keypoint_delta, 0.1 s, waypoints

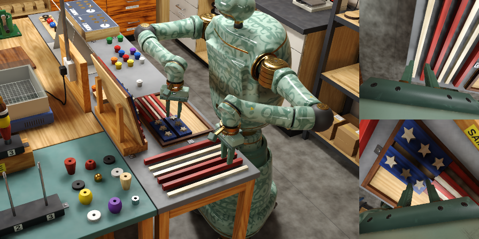R 8 1050 1540, -2 99 -11, -99 -1 14, 34. L 199 1018 1231, 1 100 0, -48 0 88, 27. Base. Camera 1101, 2 57 82, 100 -3 0

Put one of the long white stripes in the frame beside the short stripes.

R482475549522500491475501517 L499537493499500500498500499 B500500500
